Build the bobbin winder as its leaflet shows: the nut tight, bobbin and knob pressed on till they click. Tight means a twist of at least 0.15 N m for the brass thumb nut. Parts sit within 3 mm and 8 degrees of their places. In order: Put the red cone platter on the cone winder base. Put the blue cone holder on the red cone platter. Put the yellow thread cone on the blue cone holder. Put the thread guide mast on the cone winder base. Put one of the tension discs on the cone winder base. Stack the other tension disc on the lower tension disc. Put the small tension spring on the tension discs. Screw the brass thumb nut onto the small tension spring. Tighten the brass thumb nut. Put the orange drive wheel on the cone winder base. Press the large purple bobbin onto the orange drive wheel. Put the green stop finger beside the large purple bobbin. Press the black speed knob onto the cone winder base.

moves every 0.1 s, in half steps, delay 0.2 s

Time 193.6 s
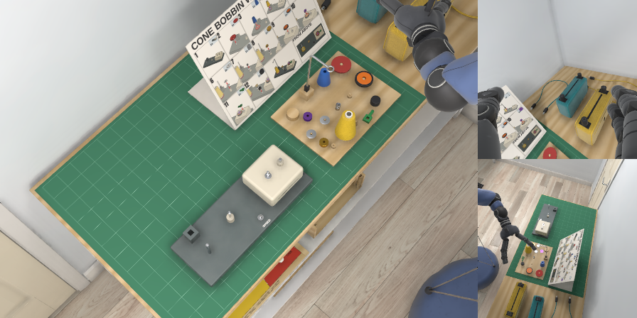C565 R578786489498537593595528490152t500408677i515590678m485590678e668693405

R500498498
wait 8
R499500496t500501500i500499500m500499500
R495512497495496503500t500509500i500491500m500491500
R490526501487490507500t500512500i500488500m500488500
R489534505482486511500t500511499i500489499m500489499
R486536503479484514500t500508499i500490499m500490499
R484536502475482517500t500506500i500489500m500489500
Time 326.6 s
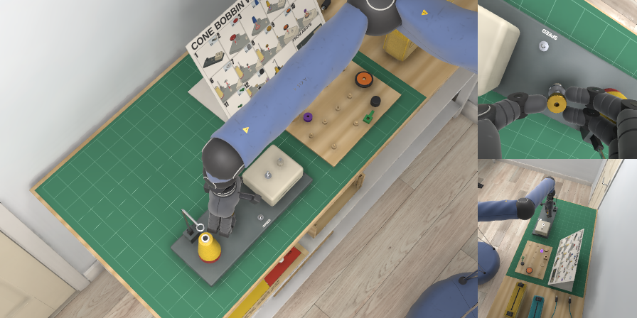C565 R469865385500600500478500402021t500476659i515520660m485519660e553743446

R501498496500398500500e496466476
R501498496500398500500
R501496498500398500500
R501496498500396500500
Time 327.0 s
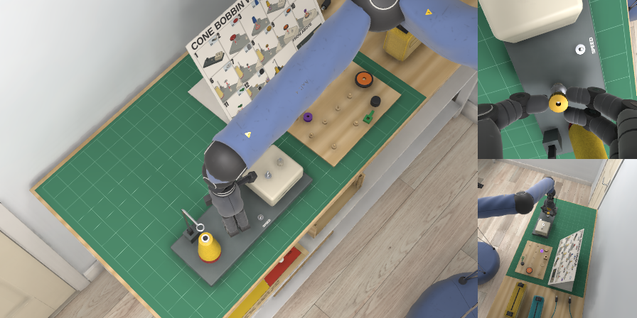C565 R469865385500600500553500415020t500478659i515520660m485520660e552735441

R501498498500394500500e496464468
R501498498500392502500
R503496495500392502500t500499500
R503498497502392500500e498464459
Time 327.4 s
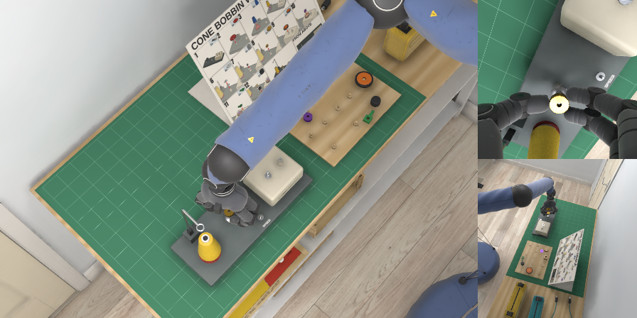C565 R469865385500600500597499477019t500478659i515520660m485520660e552726436

R501498498502392500500t500500499i500498500m500498500
R503496495500412500500t500501500i500495500m500495500e498484476
R501496498500440500500i500500501m500495500e499508504
R502498500500468500500i500501500m500498500e497520513
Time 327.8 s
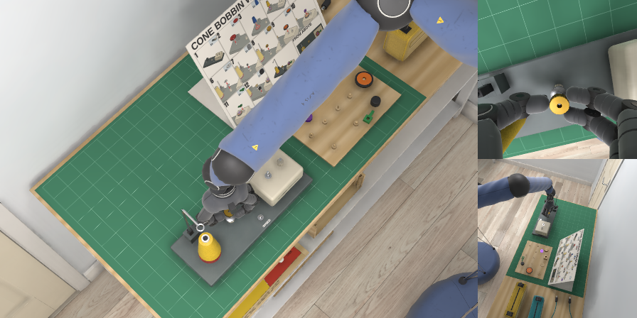C565 R469865384500600500584500555020t500478659i515520660m485520660e552717428

R500498498500488500500t500502499i500498499m500499499
Rt500506497i500495497m500497497
Rt500508496i500492497m500495497
hold
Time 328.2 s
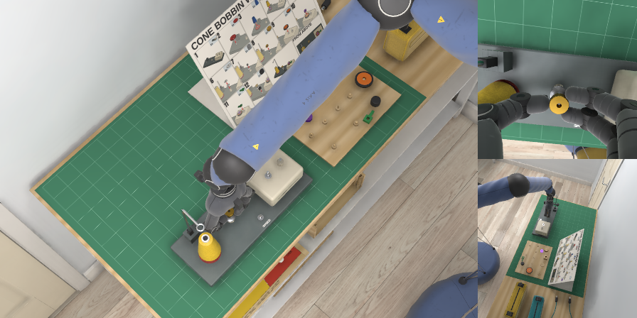C565 R469865384500600500564500577017t500479659i515519660m485516660e552717429

R500496498500532502500t500507497i500493497m500493497
R500494498500576502500
R500494500498602500500
R500496500498608500500
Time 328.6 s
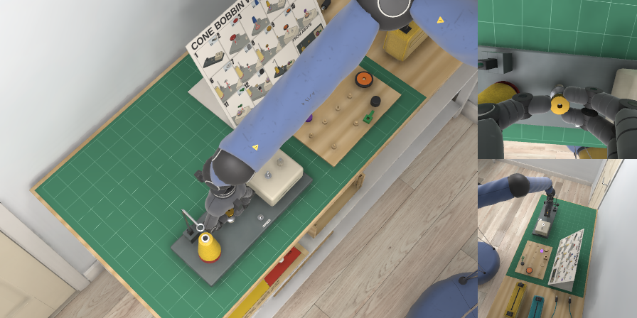C565 R469865384500600500570500571013t500482658i515517660m485516659e552718430

R500494498500608500500
R501494498500608500500e497544519
R501496498500608500500
R501494498500604500500
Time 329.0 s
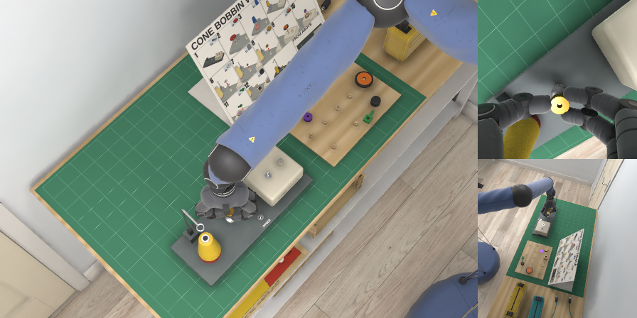C565 R469865385499600500600501501013t500482658i515517660m485516660e552728438

R501494498500602500500
R501494498500602500500e497542511
R501494496498604500500
R503494495498602500500
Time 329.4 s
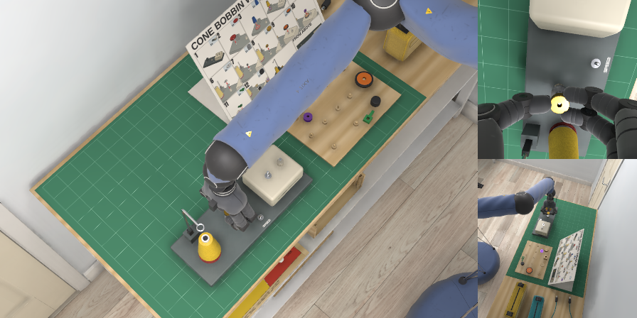C565 R469865385499600500572500430012t500481658i515517660m485515659e553737443

R503494495500602500500e498538507
R500494494500602500500
R500494494500600500500
R500494494498596500500e499532504
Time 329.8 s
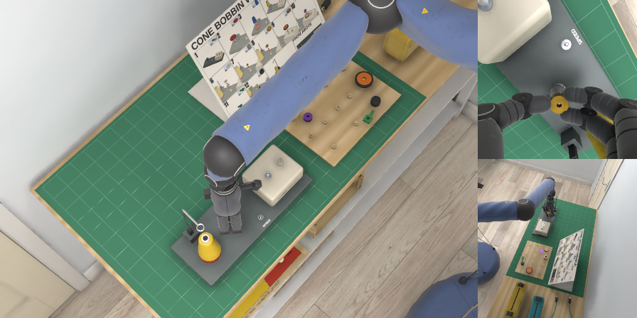C565 R470865385499600500503500400012t500481658i515517660m485515659e553745447

R500494494498598500500
R500494494500598500500
R500494492500598500500m500496498
R498494492498598500500e498530499
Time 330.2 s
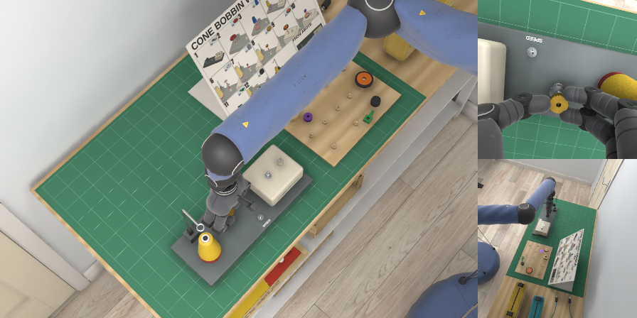C565 R470865385499600500434499424012t500480659i515516660m485514659e554752449

R498494492498598500500e498528499
R498494492500598500500
R498496492500574500500
R498494492500534500500t500509495i500496498e496496491
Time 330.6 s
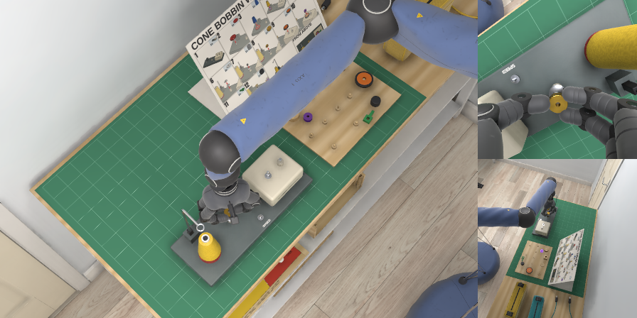C565 R470865385499600500401499488013t500480659i515515659m485514659e554758450

Rt500504497i500498499m500498499e496476491
R499494494500496500500t500499500i500501500m500501500e495478487
R499496494500468500500t500499500i500502500m500502500e495480489
R499496494500430500500t500498500i500503500m500503500
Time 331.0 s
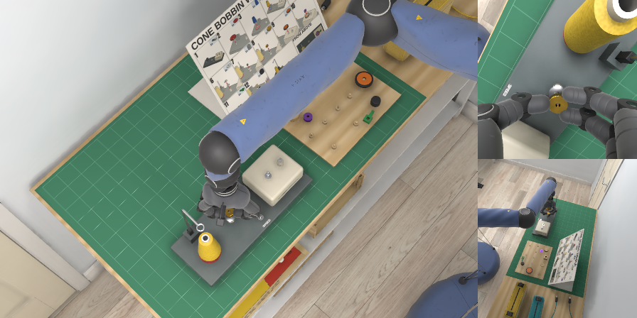C565 R470865385500600500402500522013t500479659i515515659m485514659e553758450

R501496496502408500500
R501498498502400500500t500499499e497470488
R500498500502400500500m500501500
R500496500502400500500
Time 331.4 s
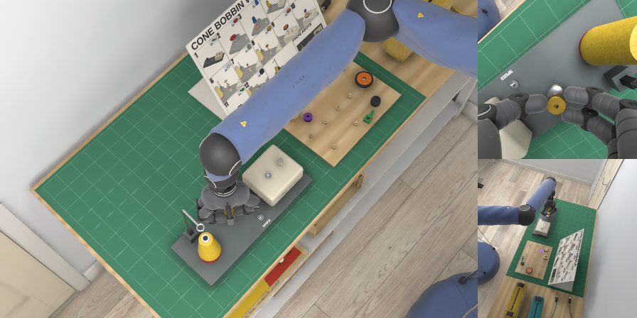C565 R470865384500600500402500480019t500476659i515518659m485517659e553754449

R500496498500400500500e497470486
R501498498500400500500t500501500
R501498498502398500500
R500496498502398500500t500502500e497464480
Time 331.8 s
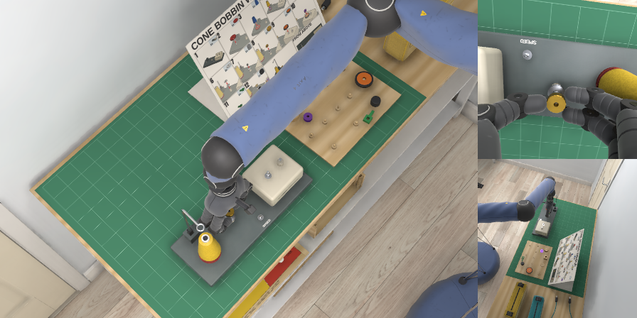C565 R469865385500600500442500418021t500475659i515519659m485518659e553746447

R501496498502398500500
R501496498500398500500
R501498498500396500500e496468478
R501498498500398500500
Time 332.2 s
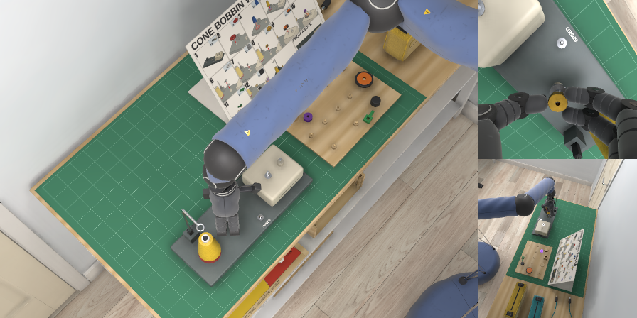C565 R469865385500600500515500401019t500477659i515519659m485518659e553738443

R501498498502398500500
R501498498502396500500e496466468
R501496496500394500500
R501496496500392502500e497462466
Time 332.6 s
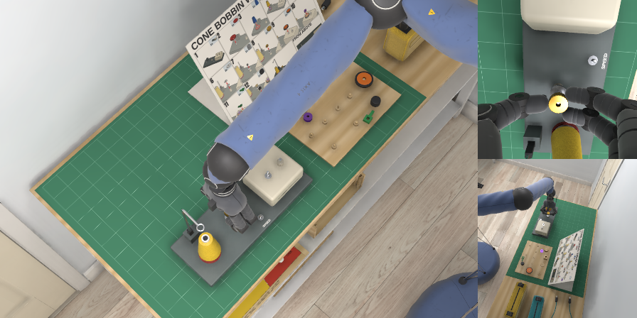C565 R469865385500600500579500439019t500477659i515519660m485518659e552730439

R501496498500392502500
R501496498500392500500i500499499
R501498498500392500500t500502500i500499500m500500501e497466455
R501498498502410500500t500506500i500500501e496482468
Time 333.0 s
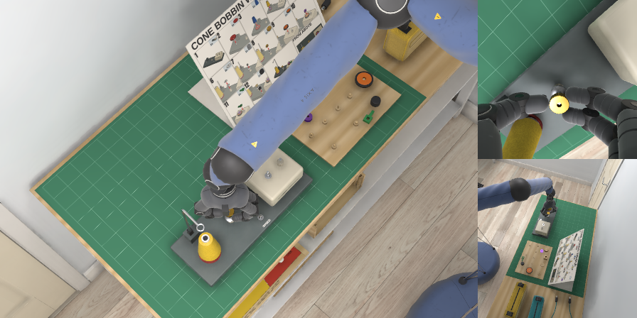C565 R469865384500600500599500515019t500477659i515519660m485518659e552720432

R501496496500436500500i500500501e496510501
R501498498500464500500t500505500e498522515
Rt500501499i500497499m500497499
R504498499500498500500t500503497i500495498m500495498
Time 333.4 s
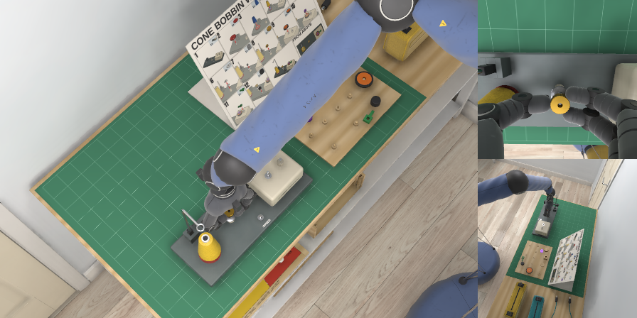C565 R469865384500600500569500573016t500481659i515520661m485518661e552715427

Rt500506496i500494497m500493497
R501498498t500507495i500495497m500493496
R501496498500530500500t500508496i500494498m500493497
R500496498500576500500t500505497i500497499m500495498
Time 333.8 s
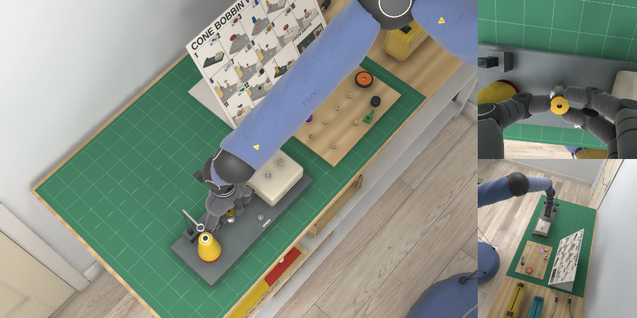C565 R469865384500600500564500577013t500481658i515517660m485517660e553716428

R500496500500602500500t500506497
R502496500500610500500t500507497i500496499m500494498
R502496500500610500500t500508496i500495498m500493497e496546526
R502496500500608500500
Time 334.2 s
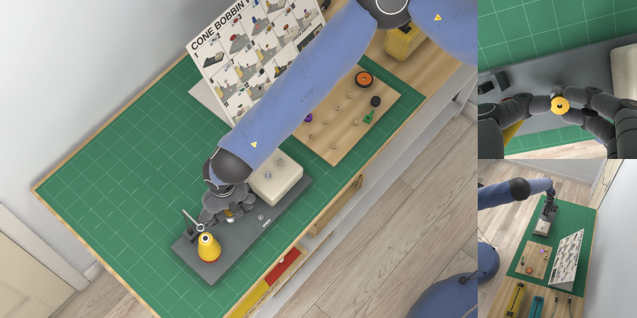C565 R469865384500600500591500541013t500482658i515517660m485516660e552722433

R501496498500606500500t500509496i500495498m500492497
R503496497500604500500
R503496497500602500500
R503496497500602500500e497542513
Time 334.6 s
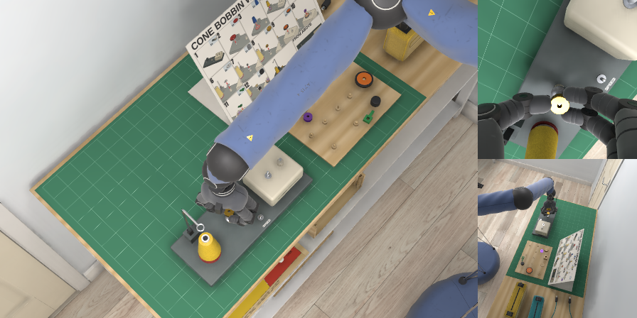C565 R469865385500600500592500461012t500482658i515517660m485516660e553732440

R503496497500602500500
R503496495500602500500
R503496495500602500500e498540509
R502496493500600500500
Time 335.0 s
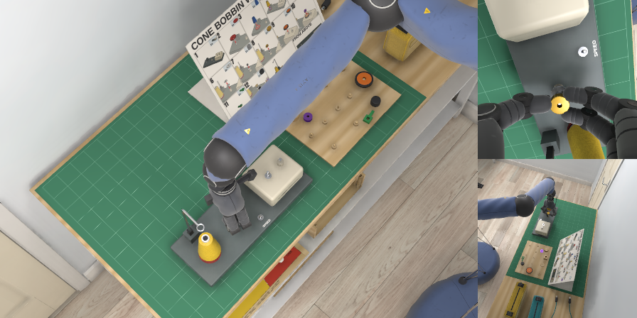C565 R469865385500600500540500408012t500482659i515517660m485516661e553740445

R502496493500598500500
R502496493500598500500e496532499
R500496492500598500500
R500494492500598500500
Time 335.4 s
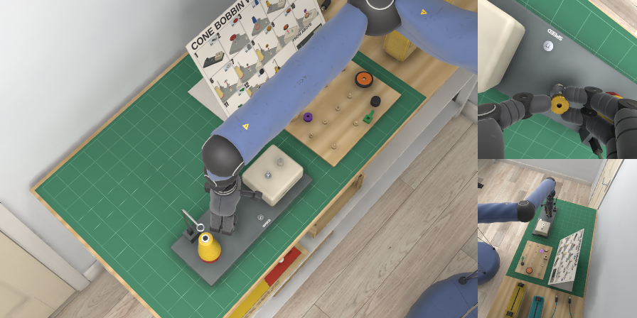C565 R470865385500600500466500406012t500482659i515516660m485516661e553748448

R500496492500598500500
R498496492500598502500
R498494492500598502500
R498494492500596500500e495524495
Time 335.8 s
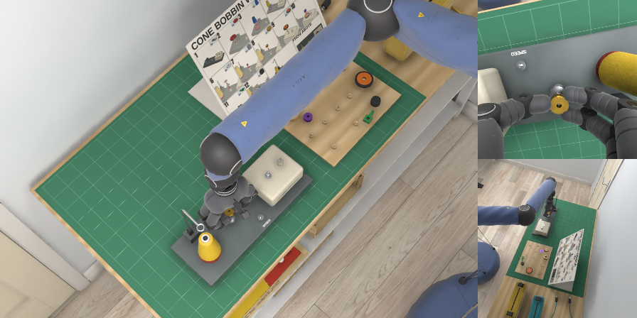C565 R470865385500600500412500453012t500481659i515516660m485515661e553755449

R496496493500572500500
R496494493500534500500t500509495m500493496
Rt500504498i500498499m500497498e496482491
R497496495500496500500t500499500i500501500m500500501e495470489
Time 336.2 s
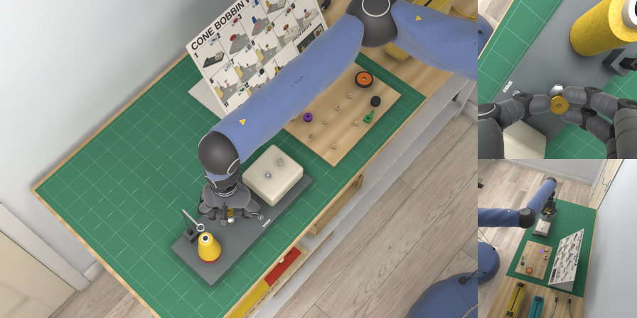C565 R471865385500600500402500518012t500481659i515516660m485515661e553760450

R499494494500468500500t500499500i500502500m500502500e495472487
R499496496500430500500t500498500i500503500m500503500
R499496496500406500500t500498500i500504500m500503500e498470490
R502498500502400500500t500499499i500503500
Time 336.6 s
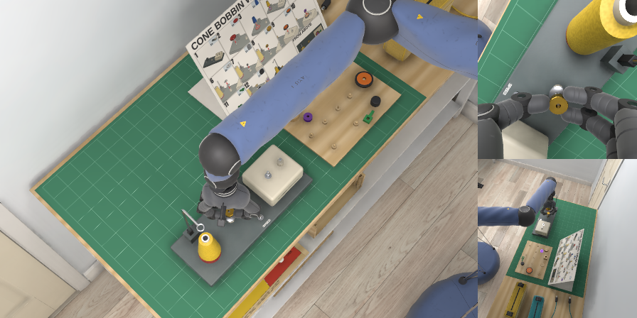C565 R470865385500600500401500513015t500479660i515517660m485516661e553755449

R500496500502402501500m500502499
R500498500500402500500e497472488
R500496498500400500500
R500496498502398500500
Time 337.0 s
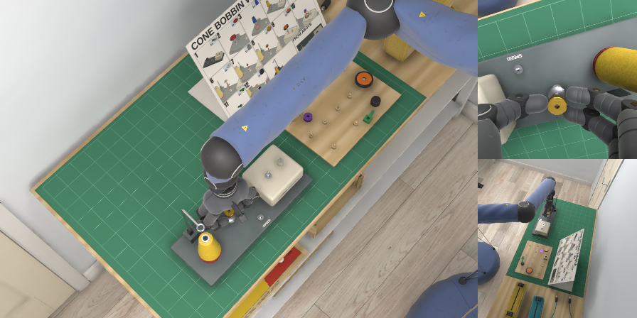C565 R470865385500600500416500445021t500476659i515520660m485519661e553749447

R500498498502398500500m500500501e495470479
R500498498500398500500
R501498498500398500500m500499500e497466480
R501498498500398500500
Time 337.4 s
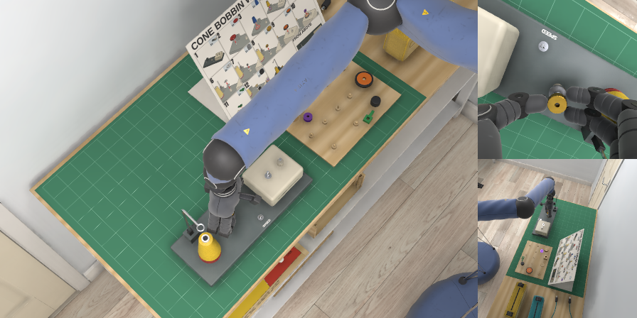C565 R470865385500600500477500403022t500476659i515521660m485520660e553741444

R501496498502398500500
R501496498502396500500e497464472
R501496496500398500500
R501498498500396500500t500501500m500501500e496464468
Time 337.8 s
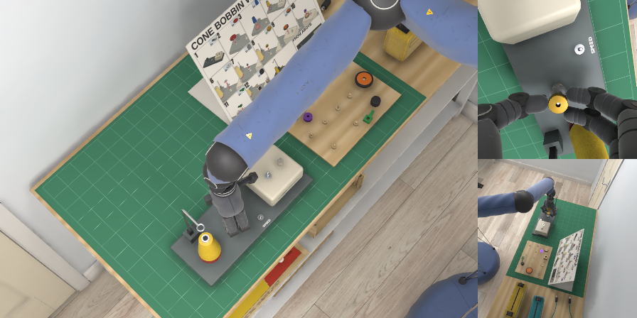C565 R469865385500600500551500414021t500477659i515521660m485520661e552733441

R501498498500394500500
R501496496500394500500
R501498498500392500500e498464461
R503498497500392500500
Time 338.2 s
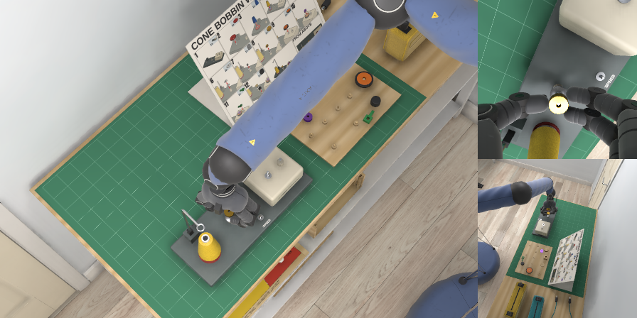C565 R469865385500600500597500475021t500477659i515521660m485520661e552724434

R503496497500392500500t500501500i500499500m500498500
R501496498500410500500t500505500i500495500m500494500e497484474
R501498498500436500500t500501500e496510501
R501498498500464500500i500500499m500494500e497520513
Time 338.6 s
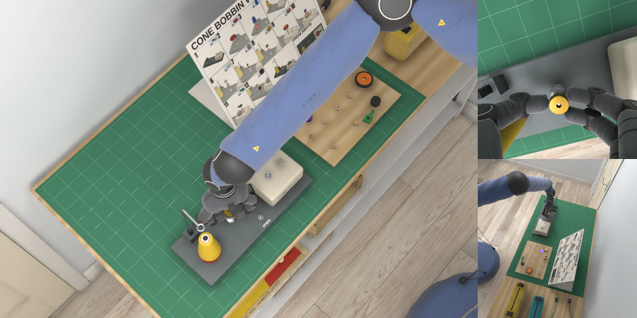C565 R469865384500600500585500553021t500478659i515521660m485520661e552715426

Rt500501499i500499499m500498499
R501498498500498502500t500505497i500497498m500498498
Rt500508496i500494498m500496497
R501496498
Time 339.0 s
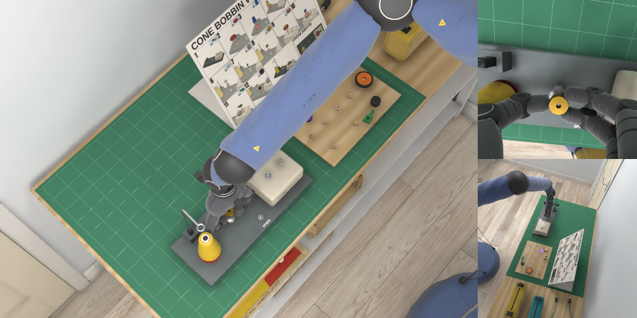C565 R469865384500600500564500577016t500479659i515518660m485515661e552715426

R501496498500528500500
R501494498500572500500t500505498
R500494498500600500500t500506497
R500494498500606500500t500507497i500495498m500494498
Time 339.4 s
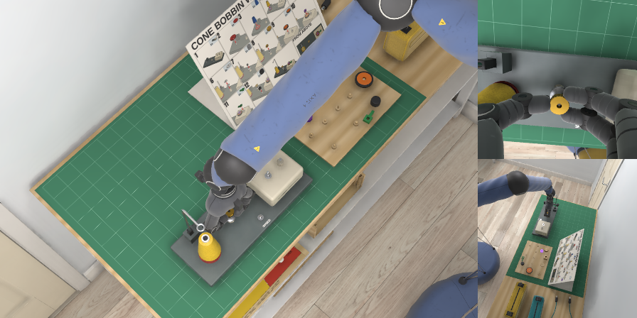C565 R469865384500600500570500572013t500481658i515517660m485515660e553716428

R501494498500608500500t500508496i500494497m500493497
R501494498500606500500e496546524
R503494497500606500500t500509495i500492496m500492496
R503494497500604500500i500492497
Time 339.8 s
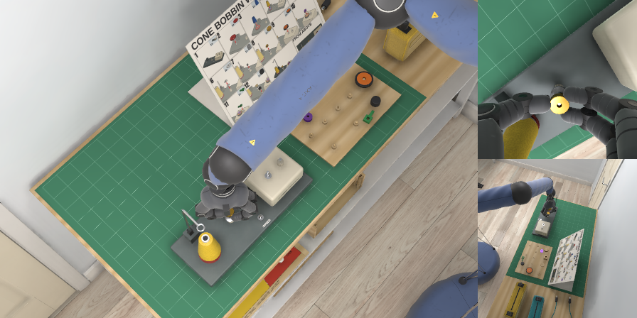C565 R469865385500600500600500503013t500481659i515517660m485515661e552726436

R503494497500604500500e498542517
R503494495500602500500
R503494495502602500500
R503494495500602500500
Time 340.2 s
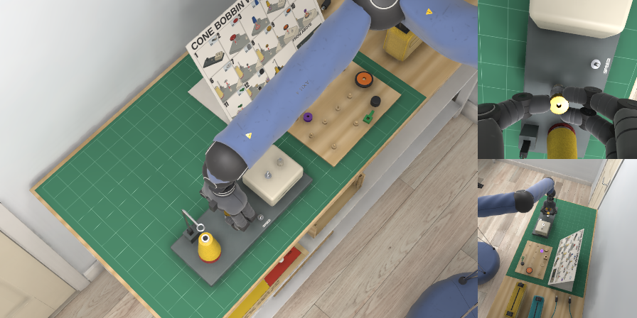C565 R469865385500600500572500431012t500481659i515516660m485515660e553734442

R502494493500602502500e499538511
R502494493500602502500
R500494494500602500500
R500494494500600500500
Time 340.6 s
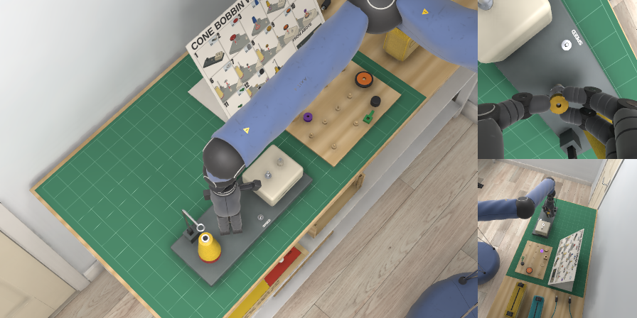C565 R470865385500600500504500400012t500481659i515516660m485514660e553743446

R500494492500600500500e495534497
R500492492500598500500e498528500
R500492492500598502500i500494496m500495497e498528500
R498494492500598502500
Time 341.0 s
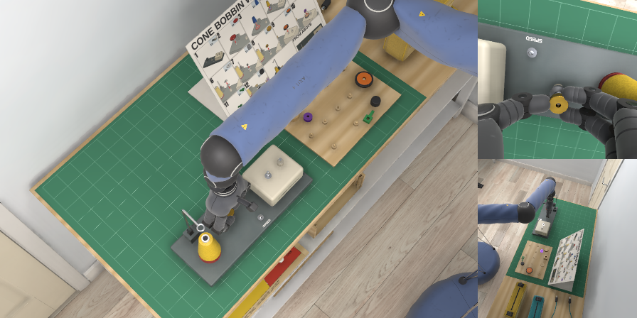C565 R470866385500600500434500425012t500480659i515515660m485514660e553750448

R498492492500596500500
R498492492500596500500
R496492493500572500500
R496492493500534502500e497494495
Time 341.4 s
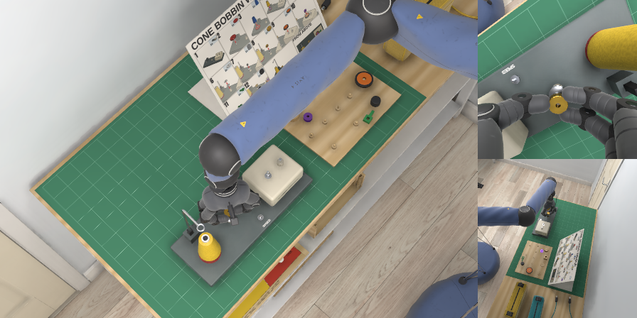C565 R470866385500600500401500488012t500480659i515515660m485514660e553757449

Rt500505498i500497499m500497499e495472487
R498492492500496500500t500499500i500500501m500501500
R498494492500468500500t500498500i500502500m500502500e495480487
R499494494500430500500t500497499i500503499m500503499e494470485
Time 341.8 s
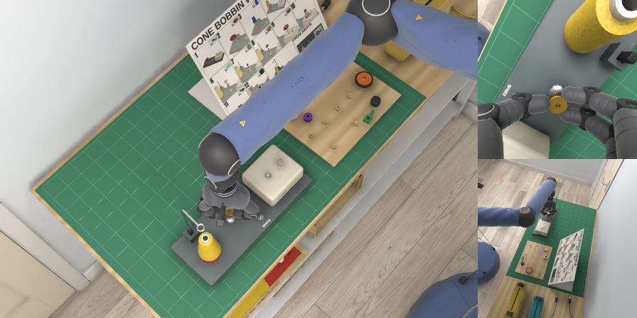C565 R470866385500600501402500521012t500480660i515515660m485514661e553757449

R501496496500408500500t500498499i500504499m500503499
R501496498500402500500t500499499i500503500
R502496500502400500500e497470486
R502498500502398500500
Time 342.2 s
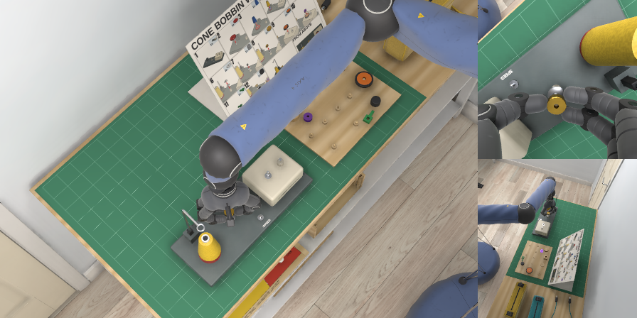C565 R470865384500600500402500479020t500475660i515518660m485517660e553751448

R500498498502396500500e496470483
R500498500500398498500
R500496498500398500500e497464482
R501498498500396500500
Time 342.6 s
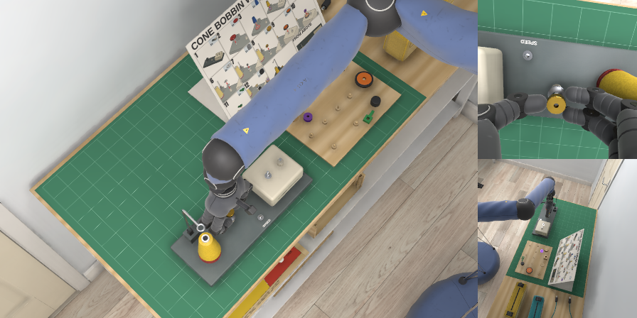C565 R470865385500600501444500417022t500475659i515519660m485518660e552744445

R501496498502396500500t500502500i500501500m500502500
R501498498502398500500e495468474
R501496498500398500500t500502499
R501496496500396500500e497464472
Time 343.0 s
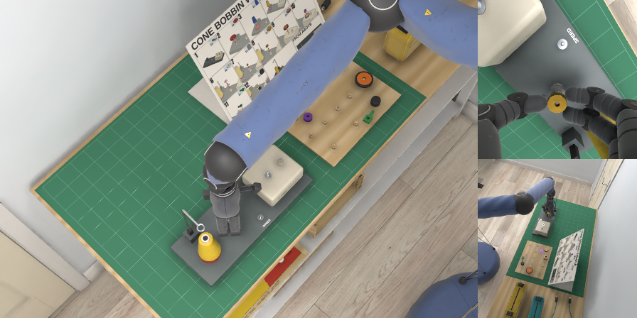C565 R469865385500600500517500402021t500475659i515519660m485519660e552736442

R501498498500394500500t500501500
R501498498500392500500
R501498498500392500500e494466462
R501496496502394500500
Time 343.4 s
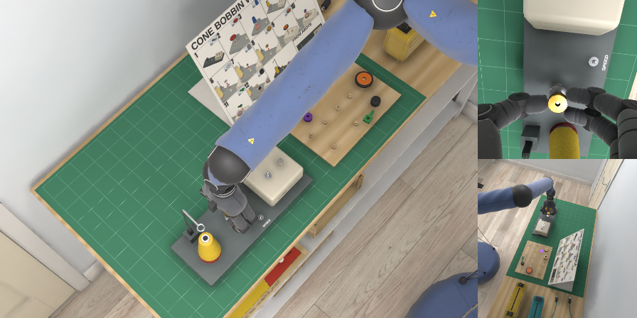C565 R469865385500600500582500443021t500477659i515520660m485520660e552727436

R503496495500394500500
R503498495500392500500e497466455
R502498500500394500500t500503499m500498500
R501496498500414500500t500505499m500495500e498486476
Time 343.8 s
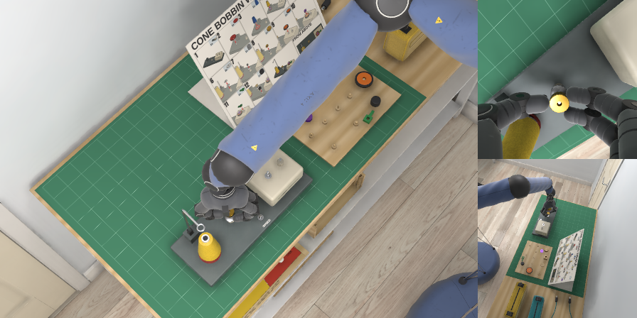C565 R469865384500600500598500519021t500477659i515520660m485520660e552718429

R501496498500442500500t500505500e498512507
R504498499500470500500t500504500m500495500
Rt500501499i500498500m500499499e496516507
R501498498500498500500t500504497i500496499m500497498
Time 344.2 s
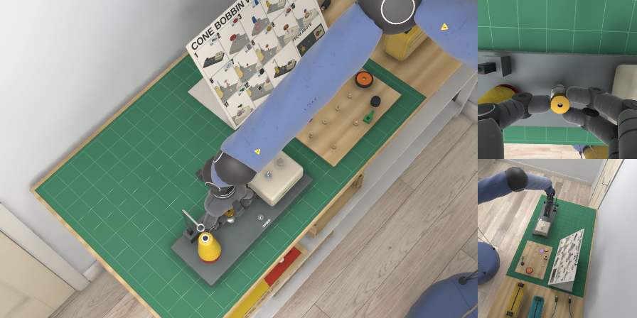C565 R469865384500600500568500574016t500481659i515521660m485517660e552713424

Rt500507495i500494497m500495496
Rt500506496i500495498m500495497
R501496498500504500500t500505498i500496499m500496498
R502496500500538502500m500496499
